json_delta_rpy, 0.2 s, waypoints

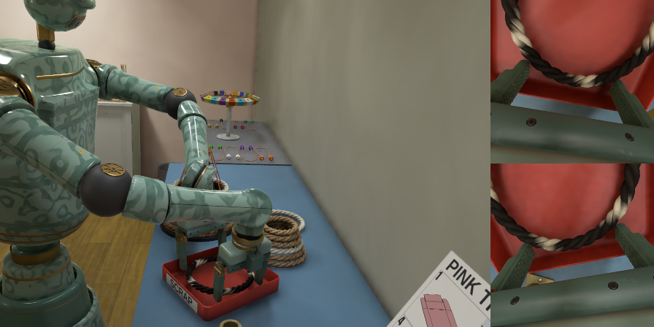R 582 -213 39, -9 11 -99, 77 64 1, 105. L 486 -99 36, 9 -12 -99, -76 -65 1, 104. Base. Camera 599 -1037 598, -2 95 -31, 100 4 6

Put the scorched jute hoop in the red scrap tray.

{"right": {"position": {"x": -3.9, "y": 8.9, "z": -17.7}, "rotation": {"roll": 1.0, "pitch": 0.8, "yaw": -0.5}, "grip": 0.92}, "left": {"position": {"x": 2.0, "y": -6.0, "z": -15.6}, "rotation": {"roll": -1.0, "pitch": -1.0, "yaw": -0.6}, "grip": 0.92}, "base": {"forward": -0.1, "left": 0.0, "turn_left": 0.0}}
